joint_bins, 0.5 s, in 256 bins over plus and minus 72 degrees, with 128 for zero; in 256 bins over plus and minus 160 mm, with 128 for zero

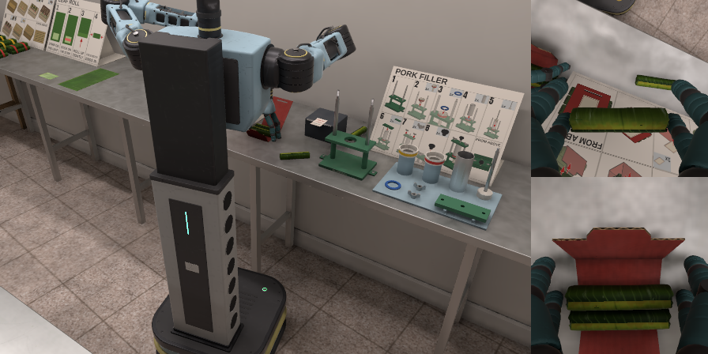R joints 93 15 -121 99 97 -59 1, 374 -17 800, -13 4 -99, 21 98 1, 112, tips 19 -66 131, 19 66 131, -19 66 131, -19 -66 131. L joints 112 55 -111 134 97 -79 -4, 342 161 959, 0 0 -100, -16 99 0, 93, tips 19 55 131, 19 -54 131, -19 -55 131, -19 54 131. Torso joints 687. Base. Camera -1089 -599 1639, 78 30 -55, 36 -93 0

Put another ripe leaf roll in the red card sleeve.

133 130 129 132 132 126 128 255 128 128 128 128 128 128 128 128 128 128 128 128 128 127 128 128 128 128 128 213 128 128 128 128 128 128 128 128 128 128 128 128 128 128 128 128
